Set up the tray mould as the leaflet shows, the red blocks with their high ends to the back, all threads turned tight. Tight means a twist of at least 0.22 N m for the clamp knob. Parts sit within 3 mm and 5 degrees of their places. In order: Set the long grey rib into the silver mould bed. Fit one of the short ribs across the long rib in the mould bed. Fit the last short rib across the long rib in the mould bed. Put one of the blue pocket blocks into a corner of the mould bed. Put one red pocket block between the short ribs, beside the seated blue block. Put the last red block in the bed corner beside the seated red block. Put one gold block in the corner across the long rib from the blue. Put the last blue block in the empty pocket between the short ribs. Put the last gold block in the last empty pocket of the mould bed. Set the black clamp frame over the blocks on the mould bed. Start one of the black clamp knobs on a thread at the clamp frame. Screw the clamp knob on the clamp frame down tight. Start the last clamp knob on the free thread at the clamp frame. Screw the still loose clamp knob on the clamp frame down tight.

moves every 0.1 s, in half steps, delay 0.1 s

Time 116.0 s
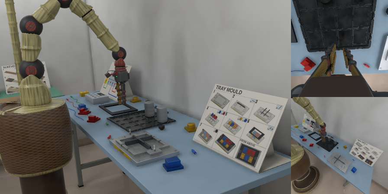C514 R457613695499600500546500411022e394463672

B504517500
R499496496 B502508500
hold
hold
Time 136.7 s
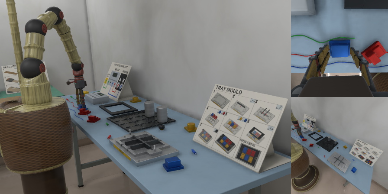C514 R372638796499600500548500412062e359482737

hold
hold
hold
hold
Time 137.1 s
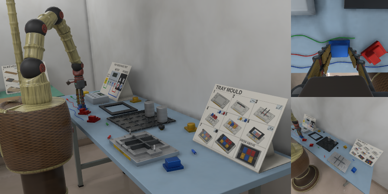C514 R372638796499600500548500412053e359482737

hold
R499478496
R501454496
R504422493
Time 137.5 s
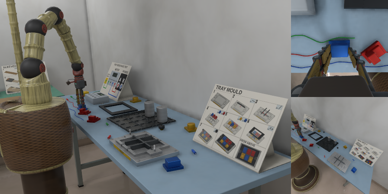C514 R372637796499600500548500412053e359481737

R510400481502502500500
R523392459500506500500
R536398438498508500500
R551418415498514500500
